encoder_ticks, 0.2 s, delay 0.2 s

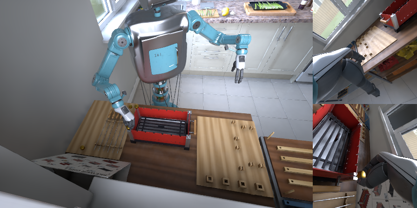R joints 8 42 4 119 42 -77 -16, 453 -361 180, 13 -22 -97, 87 49 0, 12, tips 15 28 124, 15 64 125, 7 45 63. L joints -8 50 27 122 68 -81 -13, 382 401 218, 0 0 -100, -91 42 0, 96, tips 15 13 123, 21 -104 125, 4 -106 125. Torso joints 349. Base. Camera 968 -328 921, -62 18 -76, 36 93 -8
2138,2528,2090,3407,2531,1175,1865,12,15,28,124,15,64,125,7,45,63,1962,2612,2353,3435,2816,1131,1895,96,15,13,123,21,-104,125,4,-106,125,349,0,0,2048

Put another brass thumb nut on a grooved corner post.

2132,2526,2090,3402,2529,1184,1860,0,16,38,121,17,54,123,7,45,63,1961,2612,2353,3435,2816,1131,1895,96,15,13,123,22,-106,124,4,-106,125,349,0,0,2048
